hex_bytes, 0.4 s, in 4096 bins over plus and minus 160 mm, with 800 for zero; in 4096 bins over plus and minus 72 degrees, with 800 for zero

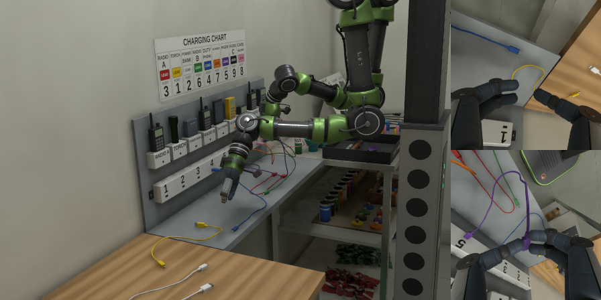R 125 434 1622, -14 98 -16, 54 -6 -84, 5, tips 0 -11 128, 12 12 131, -12 11 131. L -34 534 1321, -31 95 3, -21 -4 -98, 21, tips 0 20 129, 12 -18 131, -12 -19 131. Base. Camera 646, -2 27 96, 100 6 0

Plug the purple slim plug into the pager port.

AC04FE5197F9766A6EFFF8008008008008008008008008007FF7FC7FF800800800D45800800800800800800800800800800800800
